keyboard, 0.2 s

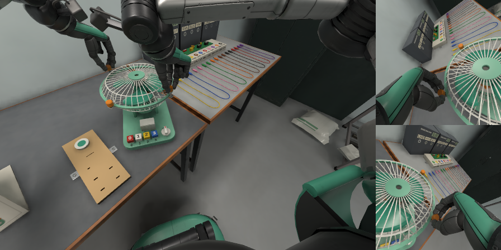R -42 244 347, 0 100 0, 35 0 94, 10, tips 15 34 125, 24 60 125, 6 59 126, -10 42 59, -22 40 54. L -265 245 453, 0 100 -1, -35 0 -94, 10, tips 15 -34 124, 24 -59 126, 6 -58 125, -10 -42 58, -21 -41 53. Base. Camera 446, 4 77 63, 100 -5 0

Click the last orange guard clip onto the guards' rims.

R> d1 f9 x10 L> f9 x10
